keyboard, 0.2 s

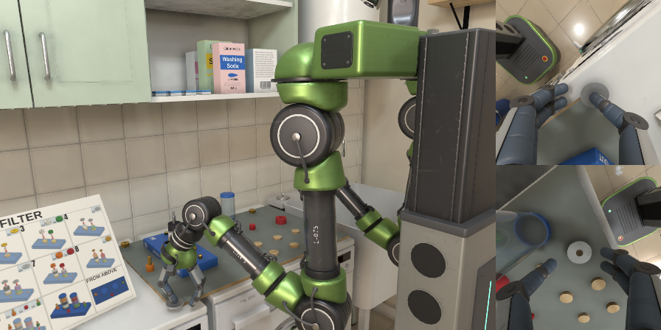R 216 484 1221, 0 100 0, 22 0 -98, 64, tips 0 -41 145, 12 40 147, -12 40 147. L -175 514 836, 5 100 0, -99 5 14, 31, tips 0 25 146, 12 -23 147, -12 -24 147. Base. Camera 546, -1 21 98, 100 3 0

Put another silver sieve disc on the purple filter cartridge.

L> a2 r4 w1
